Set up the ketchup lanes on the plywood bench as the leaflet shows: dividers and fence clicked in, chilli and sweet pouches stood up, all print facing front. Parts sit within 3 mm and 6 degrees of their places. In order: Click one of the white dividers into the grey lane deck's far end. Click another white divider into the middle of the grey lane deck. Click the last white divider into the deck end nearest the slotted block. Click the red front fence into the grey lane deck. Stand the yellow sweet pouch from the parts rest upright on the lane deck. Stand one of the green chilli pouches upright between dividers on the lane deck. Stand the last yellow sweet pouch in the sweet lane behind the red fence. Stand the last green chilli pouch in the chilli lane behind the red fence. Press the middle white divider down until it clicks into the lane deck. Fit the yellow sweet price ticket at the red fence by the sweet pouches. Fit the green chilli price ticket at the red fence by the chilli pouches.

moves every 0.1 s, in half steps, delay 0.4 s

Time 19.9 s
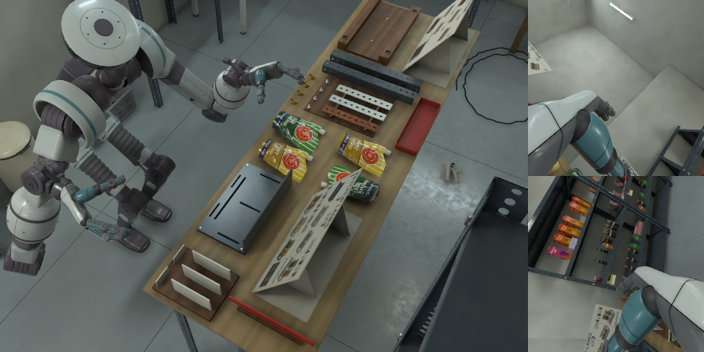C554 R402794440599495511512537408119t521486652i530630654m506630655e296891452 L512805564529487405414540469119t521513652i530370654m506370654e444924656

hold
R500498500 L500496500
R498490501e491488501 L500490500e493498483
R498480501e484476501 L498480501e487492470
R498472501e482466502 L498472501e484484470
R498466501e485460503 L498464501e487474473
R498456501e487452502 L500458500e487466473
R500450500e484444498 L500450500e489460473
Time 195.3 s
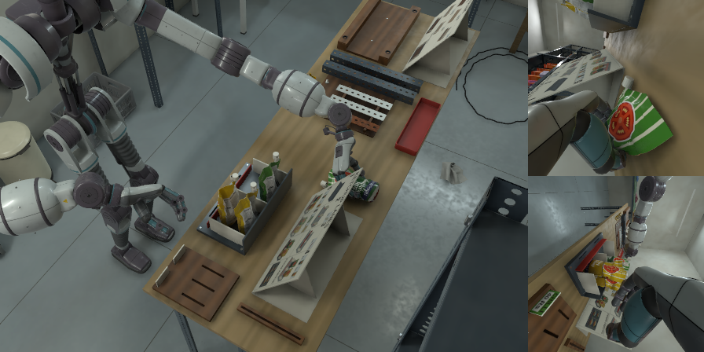C554 R431826448567552447563499577034t521531653i530585654m505585654e271791425 L582873514562569462549505587057t521472652i529396655m506395654e469811608

Lt504483496i501514497
Lt503489499i501510499m500510499
Lt502495500i501505499m500508499
Lt502498501i500503500m500506500
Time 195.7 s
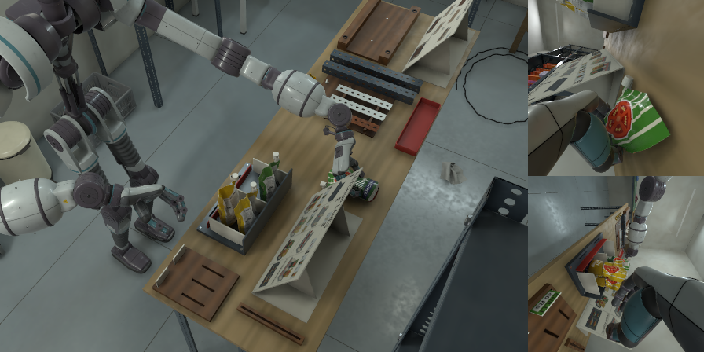C554 R431826448567552447563499577034t521531653i530585654m505585654e271791425 L582873513562569462549504587038t520463650i529406654m506404654e469810608

Lt502498501i500502500
Lt502498500i500502500m500506499
Lt502497500i500502500m500506499
Lt502496499
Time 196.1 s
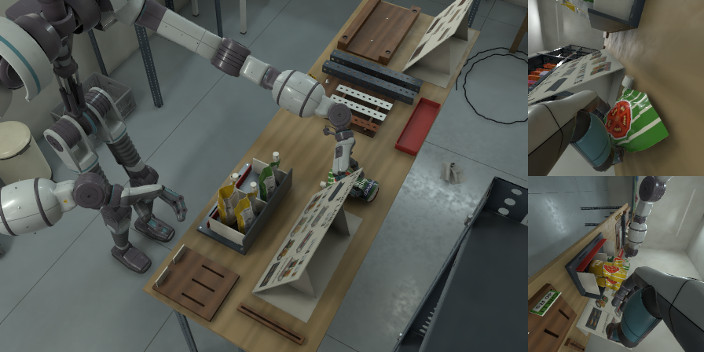C554 R431826448567552447563499577034t521531653i530585654m505585654e271791425 L582873513562569462549504587041t519466652i530405654m506405654e469811608

Lt502496500i500502500
Lm501505500
L501504502
Lt501491499i501504499m501506499
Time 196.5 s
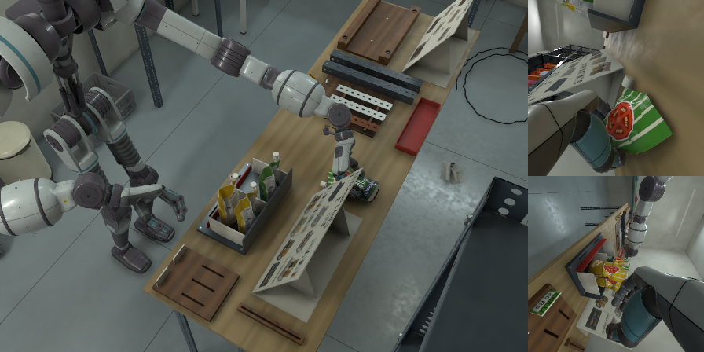C554 R431826448567552447563499577034t521531653i530585654m505585654e271791425 L581873513562569462549504587050t520473653i529402655m505404655e469811608

L501504502500500500500t501489498i501506499m500507498
L501502502t501488498m500508498
L501488502i500507500
L499470503t502489499
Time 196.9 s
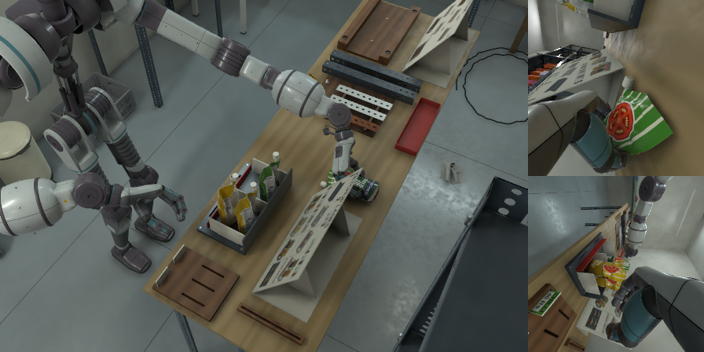C554 R431826448567552447563499577034t521531653i530585654m505585654e271791425 L581873513562569462549505587053t520475654i529401655m506404655e469811608

L500444507e509492543
L496420514t500492499i500505499e513486559
L490404531495498503500t499494499i500504499m500505499e509488576
L483406547490496506500t499495499i500503499e500496585
L482428554480494509500t499496500i500502500e488510580
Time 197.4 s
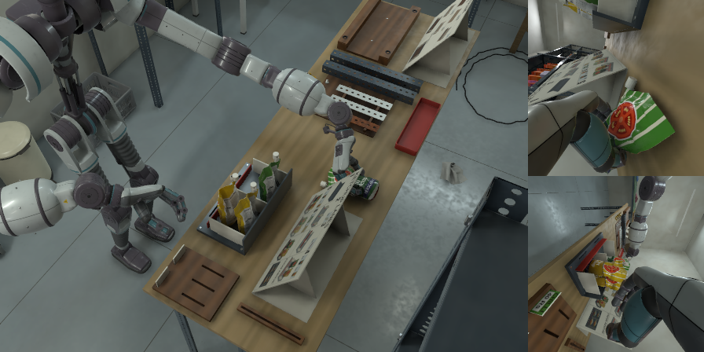C554 R432826447567552447563499577034t521531653i530585654m505585654e271791425 L581870514562569462548504587048t523472653i530403655m506405655e469811610

L482454549471492514500m500504500e478526566
L485474543466490517500t499495500i500502500e472538551
L487478537464488518500t499494499e468540541
L488482535464488518500t499494499m500504499e466542533
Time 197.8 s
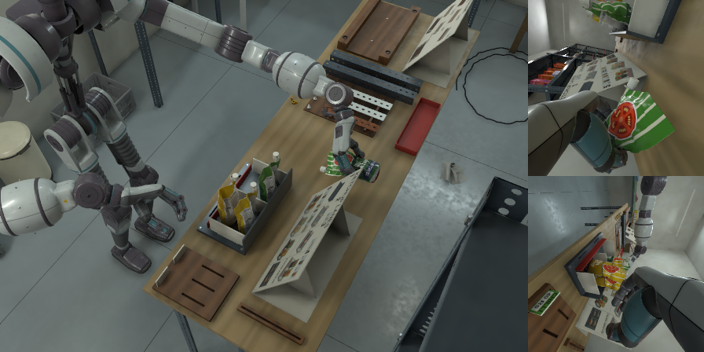C554 R431826448567552447563499578034t521531653i530585654m505585654e271791425 L579851520562568461546509588050t523474653i530402655m506405655e470809625

L487484533465488515500e465542527
L486492531465490515500t499494499e462546522
L487492530465488515500t499492499m500504499
L487494530466488517500t499491499i500504500
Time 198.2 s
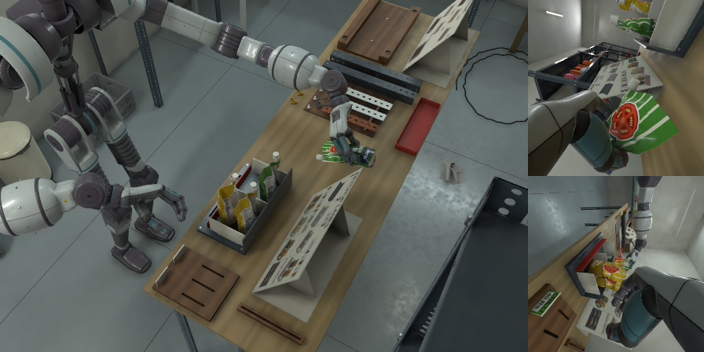C554 R432826448567552447563499577034t521531653i530585654m505585654e271791425 L576846528557565450536534587053t523476654i530401655m506405656e465815637

L487494530468488516500t499489499i500505500m500505499
L487492530468488516500
L485494530466486517500t499491499
L484494528466486517500i500502499m500504499
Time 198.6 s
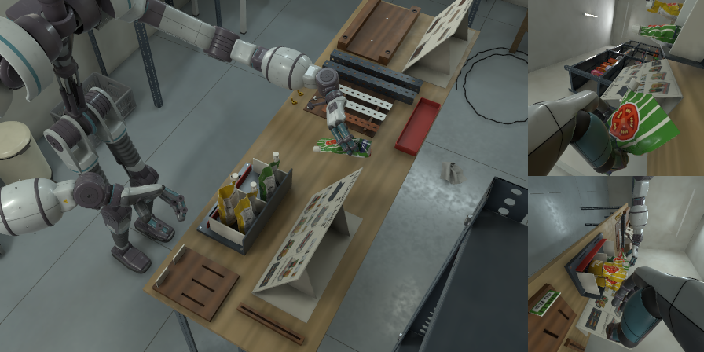C554 R431826448567552447563499577034t521531653i530585654m505585654e271791425 L573843534555558440524558578053t523477654i530401655m506406655e458824642

L485496527468486516500t499493499m500503499e451544498
L486496524468486516500e451542496
L484498525469484518500t500494499i500501500
L482498522470484520500t500493499
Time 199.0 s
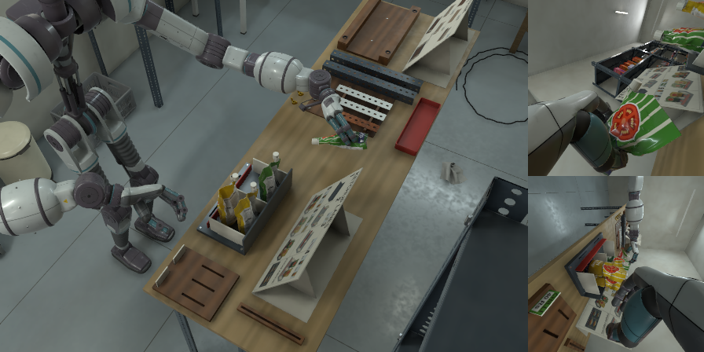C554 R431826448567552447563499577034t521531653i530585654m505585654e271791425 L571842540554550432509577564051t522476654i530403655m506406655e449833643

L482496522472482519500
L484496521470482520500t500489499i500503500m500504499
L481500520471482521500t500486498i500506500m500505499
L483498519472482520500t500485498
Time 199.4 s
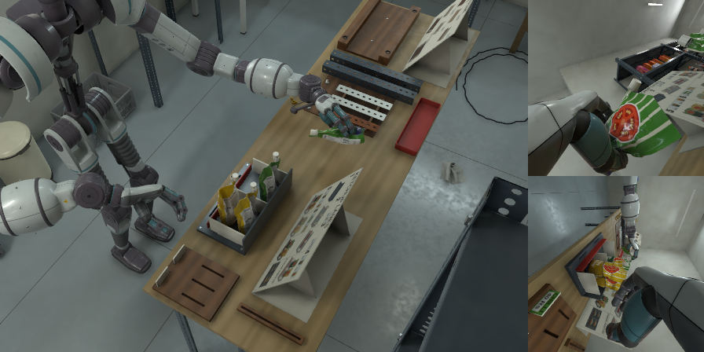C554 R432826448567552447563499577034t521531653i530585654m505585654e271791425 L568841545555541427493589545053t522478654i530402655m506406655e439842643

L482498517473482520500t501487498e445532481
L482498517472482520500t501490499i500503499m500504499
L481500515473482522500t501492499i500502499
L481502515474480524500t501493499i500501499m500503499
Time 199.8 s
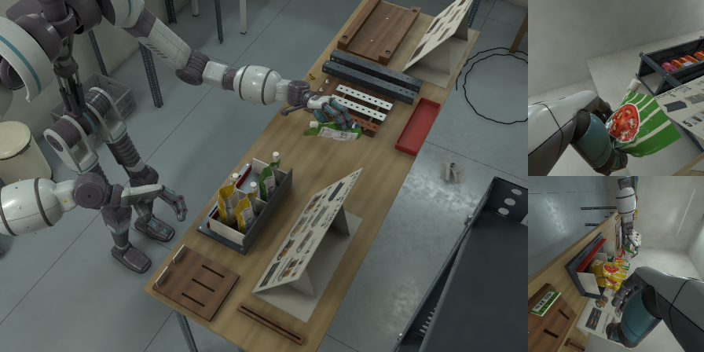C554 R431826448567552447563499577034t521531653i530585654m505585654e271791425 L565840550558535426475594524051t521476654i530403655m506407655e427851640

L480502514474480524500i500501500e439530459
L480500514476480523500t501493499i500501500e442526459
L481500511476480523500e449522467
L482500513477480525500t501491499i500503500e454518476
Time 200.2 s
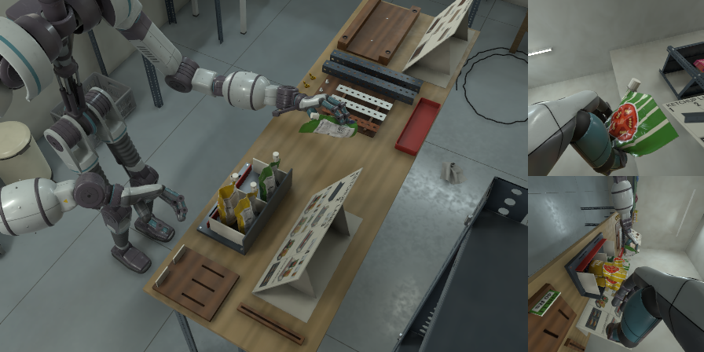C554 R431826448567552447563499577034t521531653i530585654m505585654e271791425 L562840553562530428459591503051t521476654i530403654m506407655e416857636

L481502511477480525500t501487499i500505500m500505499
L480500509477480525500t501486498i500506500
L481502506478482526500
L482502508478482526500t502490498i500503499e478506501
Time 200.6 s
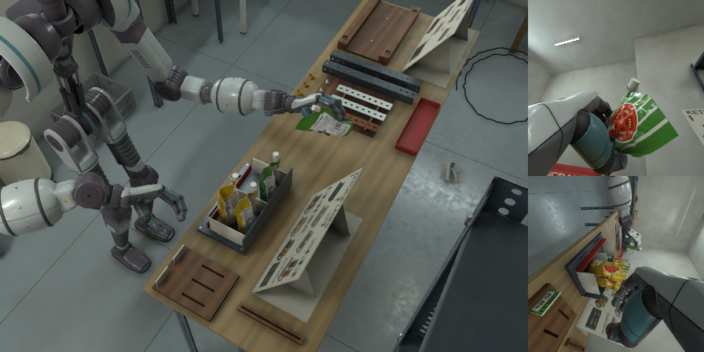C554 R431826448567552447563499577034t521531653i530585654m505585654e271791425 L558841557567529432445581481053t521477654i530402654m505406655e405862630

L483500510478480526500t502492499i500502499m501504499e483504507
L481504511481480527500t502493499i500501499e488502511
L480502509481480527500t502493499i500501500m500503499e496500514
L482500508479480528500e502498515
